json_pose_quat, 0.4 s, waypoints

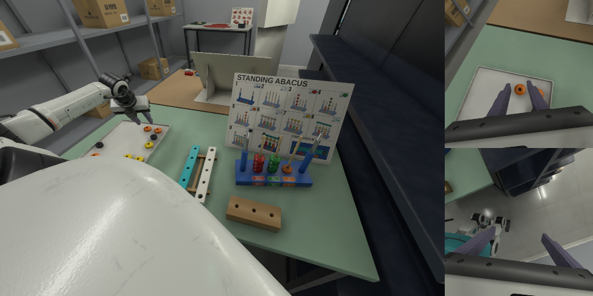R 250 -340 287, 0 0 -100, 0 -100 0, 128. L 306 764 58, 28 42 -87, 83 -56 0, 44. Base. Head 46 44. Camera 127 59 493, 50 52 -69, 72 -70 0
{"right": {"position": [0.250, -0.340, 0.287], "rotation": [0.000, -1.000, 0.000, 0.000], "gripper": 0.128}, "left": {"position": [0.306, 0.764, 0.058], "rotation": [0.122, -0.854, -0.451, -0.229], "gripper": 0.044}, "base": [0.000, 0.000, 0.000], "head": [0.800, 0.768]}

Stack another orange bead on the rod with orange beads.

{"right": {"position": [0.251, -0.340, 0.287]}, "left": {"position": [0.307, 0.765, 0.024]}}
